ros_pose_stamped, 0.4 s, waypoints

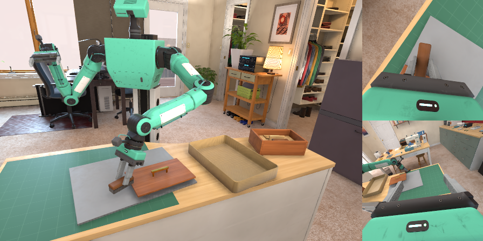R 412 -348 1153, 78 57 -27, 57 -82 -8, 110. L 769 255 814, 37 -19 -91, -46 -89 0, 32. Base. Camera 1338 579 1293, -91 -19 -36, -22 97 5
right_pose: {position: {x: 0.4122, y: -0.3481, z: 1.1531}, orientation: {x: -0.769, y: -0.215, z: -0.564, w: 0.210}}
right_gripper: {position: 0.1100}
left_pose: {position: {x: 0.7695, y: 0.2553, z: 0.8140}, orientation: {x: 0.950, y: -0.231, z: 0.205, w: 0.048}}
left_gripper: {position: 0.0318}
base: {forward: 0.0000, left: 0.0000, turn_left: 0.000}

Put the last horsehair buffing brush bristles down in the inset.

right_pose: {position: {x: 0.4122, y: -0.3478, z: 1.1533}, orientation: {x: -0.769, y: -0.215, z: -0.564, w: 0.210}}
left_pose: {position: {x: 0.6586, y: 0.3667, z: 0.8368}, orientation: {x: 0.978, y: -0.004, z: 0.208, w: -0.001}}
left_gripper: {position: 0.0208}
